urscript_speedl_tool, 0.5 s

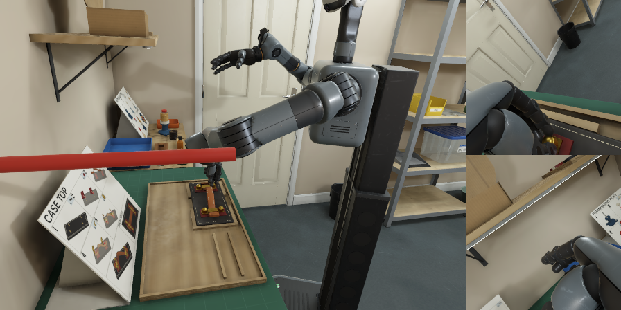R -22 110 1180, -51 40 -77, -82 5 57, 96, tips 17 -13 122, 29 106 123, 6 107 125, -18 107 121. L -56 567 1062, -1 100 -1, -43 -1 -90, 7, tips 18 -35 123, 25 -59 124, 6 -59 124, -13 -41 62. Base. Camera 1440, 2 38 92, 100 -5 0

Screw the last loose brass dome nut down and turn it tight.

speedl(in_tool([0.000, 0.000, 0.000, 0.00, 0.00, 0.00]), a=5) # right
rq_move(0) # right
set_thumb([0.000, 0.000, 0.000]) # right
set_index([0.000, 0.000, 0.000]) # right
set_middle([0.000, 0.000, 0.000]) # right
set_ring([0.000, 0.000, 0.000]) # right
speedl(in_tool([-0.003, -0.003, -0.003, 0.01, 0.00, 1.94]), a=5) # left
rq_move(255) # left
set_thumb([-0.002, 0.002, 0.001]) # left
set_index([0.000, 0.000, 0.000]) # left
set_middle([0.000, 0.000, 0.000]) # left
set_ring([0.000, 0.000, 0.000]) # left
set_base([0.000, 0.000, 0.000])
